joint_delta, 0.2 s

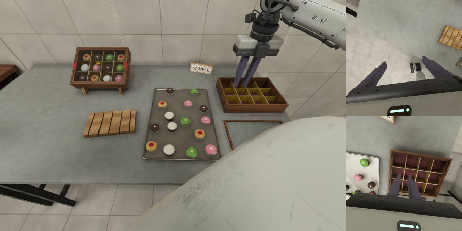R joints 121 88 -109 99 -87 102 45, 370 -514 81, 0 0 -100, -56 -83 0, 24. L joints 129 45 -113 85 -64 98 -144, 484 290 202, 0 0 -100, 0 -100 0, 128. Torso joints 284. Head -33 49. Camera 135 -43 410, 55 -36 -76, -55 -84 0

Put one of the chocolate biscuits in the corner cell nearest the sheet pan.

R501499502499501503500500
